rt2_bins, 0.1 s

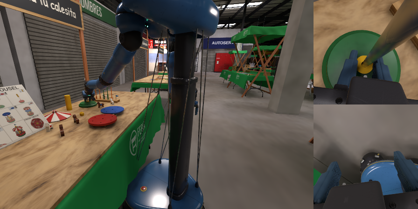R 42 -563 675, 0 0 -100, -98 18 0, 94. L 823 89 817, 66 -18 -73, -26 -96 0, 29. Base. Camera -483 771 1168, 56 -78 -28, -81 -59 1

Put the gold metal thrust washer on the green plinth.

0 128 128 128 128 128 128 0 128 128 128 128 128 128 190 128 128 128
